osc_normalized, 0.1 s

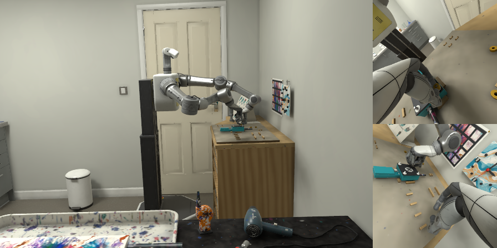R 548 -248 1024, 0 0 -100, 80 59 0, 6, tips 17 35 122, 18 67 124, 7 47 80, -10 44 71. L 629 37 942, 0 -1 -100, 96 -27 1, 1, tips 18 -40 122, 18 -66 124, 7 -49 68, -11 -46 60. Base. Camera 312 -2492 1437, -5 98 -18, 100 4 -4

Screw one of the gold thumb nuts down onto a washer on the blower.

[0.000, 0.000, 0.000, 0.000, 0.000, 0.000, 0.88, 0.000, 0.000, 0.000, 0.000, 0.000, 0.000, 0.000, 0.000, 0.000, 0.000, 0.000, 0.000, -0.005, -0.001, 0.000, -0.002, 0.002, -0.324, 1.00, 0.000, 0.000, 0.000, 0.004, 0.006, -0.005, 0.000, 0.000, 0.000, 0.000, 0.000, 0.000, 0.000, 0.000, 0.000]
